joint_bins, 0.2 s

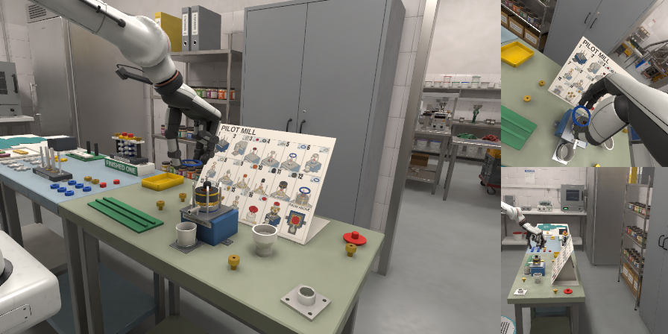R joints 20 -16 128 11 40 -43, 513 -93 201, 1 1 -100, 100 -2 1, 54, tips 21 27 177, 34 101 178, 8 104 177, -15 61 79, -31 59 72. Torso joints 514. Base. Camera 3 -631 371, 80 55 -25, 57 -82 5

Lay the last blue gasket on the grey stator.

145 142 120 149 132 90 73 128 128 128 128 128 128 128 128 128 128 128 128 128 128 128 128 128 128 128
